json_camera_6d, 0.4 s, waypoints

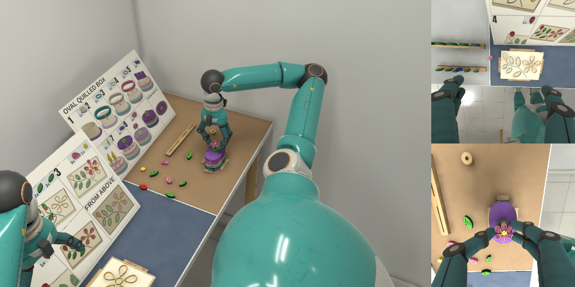R -2 -4 1259, 3 76 65, 92 24 -31, 25, tips 0 -21 145, 12 21 146, -12 21 146. L -311 252 713, 1 75 66, 45 -59 67, 126, tips 0 75 145, 12 -74 147, -12 -74 147. Base. Camera 915, -1 -75 -66
{"right": {"position": [-0.002, -0.004, 1.259], "rotation": [0.393, -0.607, 0.690, 0.919, 0.239, -0.313], "gripper": 0.025, "thumb": [0.000, -0.021, 0.145], "index": [0.012, 0.021, 0.146], "middle": [-0.012, 0.021, 0.146]}, "left": {"position": [-0.311, 0.252, 0.713], "rotation": [-0.894, -0.287, 0.344, 0.448, -0.592, 0.670], "gripper": 0.126, "thumb": [0.000, 0.075, 0.145], "index": [0.012, -0.074, 0.147], "middle": [-0.012, -0.074, 0.147]}, "base": [0.000, 0.000, 0.000]}

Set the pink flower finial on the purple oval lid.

{"right": {"position": [-0.003, 0.004, 1.268], "rotation": [0.385, -0.603, 0.698, 0.923, 0.231, -0.309], "gripper": 0.010, "thumb": [0.000, -0.012, 0.142], "index": [0.012, 0.013, 0.144], "middle": [-0.012, 0.013, 0.144]}, "left": {"position": [-0.311, 0.252, 0.713], "rotation": [-0.894, -0.287, 0.345, 0.448, -0.591, 0.670], "gripper": 0.126, "thumb": [0.000, 0.075, 0.145], "index": [0.012, -0.074, 0.147], "middle": [-0.012, -0.074, 0.147]}, "base": [0.000, 0.000, 0.000]}
